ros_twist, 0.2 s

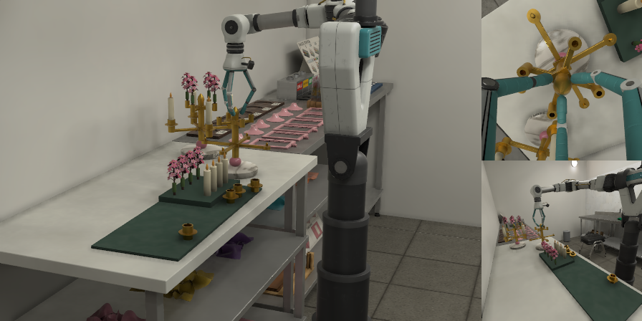R 535 -509 219, 0 0 -100, 84 54 0, 30, tips 0 -21 198, 19 11 198, -19 11 198. Base. Camera -466 1800 728, 38 -89 -26, -92 -39 0

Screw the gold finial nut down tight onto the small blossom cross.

twist: {linear: {x: 0.000, y: 0.000, z: 0.000}, angular: {x: 0.02, y: 0.01, z: 1.53}}
gripper: {position: 0.036}
thumb: {thumb_x: 0.000, thumb_y: -0.017, thumb_z: 0.006}
index: {index_x: 0.012, index_y: 0.009, index_z: 0.005}
middle: {middle_x: -0.012, middle_y: 0.005, middle_z: 0.005}
cmd_vel: {linear: {x: 0.000, y: 0.000}, angular: {z: 0.00}}
